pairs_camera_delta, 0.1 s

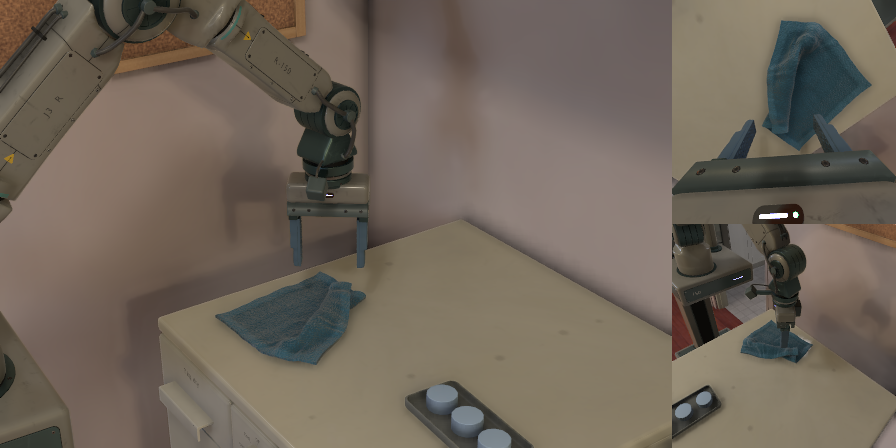R -9 46 1583, 1 90 44, -100 -2 7, 78. Camera 836, -1 -90 -44

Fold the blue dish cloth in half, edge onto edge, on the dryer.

position x=+0 y=+3 z=+4 rotation rx=+0.0 ry=+0.2 rz=-0.2
